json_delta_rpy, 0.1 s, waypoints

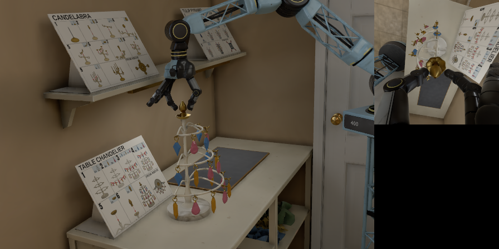R 772 -360 445, -1 1 -100, 68 -73 -1, 37, tips 0 -31 176, 30 122 159, 0 29 178, -30 122 159. Base. Camera 1506 1060 788, -45 -85 -26, -88 48 -5

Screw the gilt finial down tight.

{"arm": {"position": {"x": 1.2, "y": 1.1, "z": 0.4}, "rotation": {"roll": 0.0, "pitch": 0.0, "yaw": 23.0}, "thumb": {"thumb_x": 0.0, "thumb_y": 0.2, "thumb_z": 0.1}, "index": {"index_x": 0.0, "index_y": 2.5, "index_z": -2.3}, "middle": {"middle_x": 0.0, "middle_y": -0.1, "middle_z": 0.1}, "ring": {"ring_x": 0.0, "ring_y": 2.5, "ring_z": -2.4}}}
